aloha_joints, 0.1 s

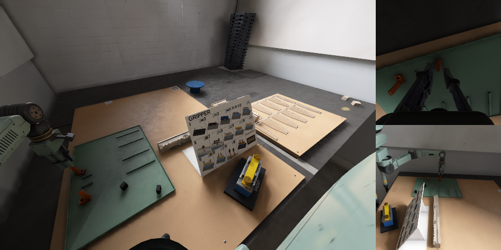R joints -59 99 87 73 82 95 90, 793 228 105, 0 0 -100, 96 -26 0, 24. Torso joints 606. Base. Camera 230 -45 576, 67 -41 -62, -52 -86 0
[-1.030, 1.736, 1.526, 1.277, 1.423, 1.663, 1.579, 0.20, 0.606, 0.000, 0.000, 0.000]

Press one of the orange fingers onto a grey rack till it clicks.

[-1.031, 1.737, 1.526, 1.281, 1.424, 1.661, 1.578, 0.20, 0.606, 0.000, 0.000, 0.000]
